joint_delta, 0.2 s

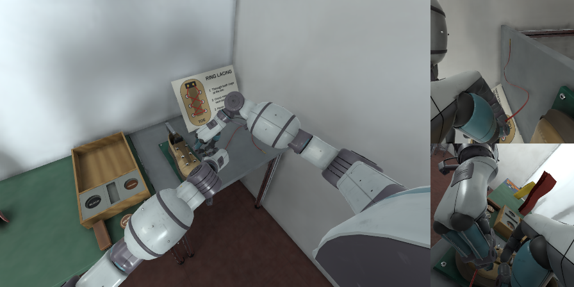R joints 46 44 -37 92 99 -77 -76, 638 -197 944, 10 22 -97, -16 97 20, 0, tips 24 46 133, 28 69 135, 9 56 78. L joints 40 13 -65 110 -11 -59 -22, 604 -203 943, 84 15 -52, -18 98 -1, 0, tips 21 -49 153, 25 -68 155, 9 -54 81. Torso joints 554. Base. Head -23 45. Camera 122 -32 1536, 64 -28 -71, -40 -92 0

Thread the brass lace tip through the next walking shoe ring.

R509491497495499496509505t500495500i499507500m500498509 L501509506508528492497500t501490497i501510496m500499497 B500500500 E501500
